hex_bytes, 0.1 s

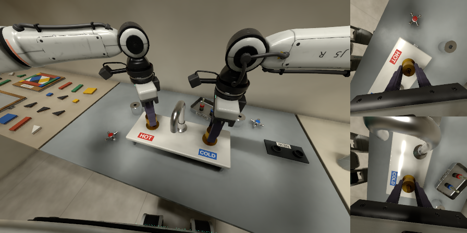R 127 331 236, 0 100 0, 26 0 97, 40. L -92 331 305, 0 100 0, -39 0 92, 40. Base. Camera 442, 0 73 69, 100 0 0

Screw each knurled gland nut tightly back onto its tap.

8038048038027FFACCCBC8008008008027FEAD0CA3800800800
